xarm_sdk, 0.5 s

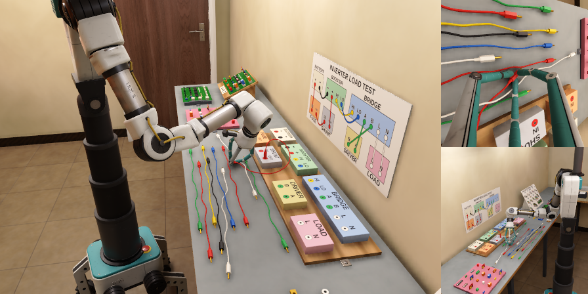R 462 -184 16, -5 51 -86, 82 51 25, 10, tips 0 -9 197, 12 7 198, -8 7 198. Base. Camera -107 -1194 703, 40 79 -47, 89 -46 -2
arm.set_servo_cartesian([462.3, -183.6, 15.6, 163.5, -26.5, 129.1])
arm.set_gripper_position(47)
arm.move_thumb(0.0, -9.3, 197.3)
arm.move_index(11.6, 6.9, 198.4)
arm.move_middle(-8.4, 6.9, 198.2)
base.move(0.0, 0.0, 0.0)

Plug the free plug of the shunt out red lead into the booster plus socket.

arm.set_servo_cartesian([461.9, -183.9, 41.8, 163.5, -26.4, 129.1])
arm.set_gripper_position(0)
arm.move_thumb(0.0, 1.7, 194.3)
arm.move_index(-4.4, -2.1, 192.4)
arm.move_middle(6.6, -4.1, 192.2)
base.move(0.1, -0.1, 0.0)
